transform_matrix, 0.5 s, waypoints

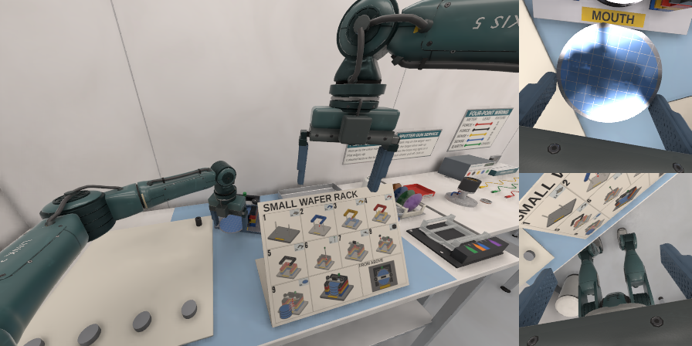R 413 -56 376, 0 0 -100, 0 -100 0, 110. L 554 218 94, 7 0 -100, -8 -100 0, 98. Base. Camera 119 19 521, 88 19 -44, 21 -98 0
right matrix: 1.000 0.000 0.000 0.413 0.000 -1.000 0.000 -0.056 0.000 0.000 -1.000 0.376; gripper: 0.110
left matrix: 0.994 -0.075 0.074 0.554 -0.075 -0.997 -0.005 0.218 0.074 -0.001 -0.997 0.094; gripper: 0.098
base: 0.000 0.000 0.000

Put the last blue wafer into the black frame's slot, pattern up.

right matrix: 1.000 0.000 0.000 0.413 0.000 -1.000 0.000 -0.056 0.000 0.000 -1.000 0.375
left matrix: 0.995 0.044 0.086 0.565 0.044 -0.999 0.004 0.214 0.086 -0.001 -0.996 0.088; gripper: 0.096
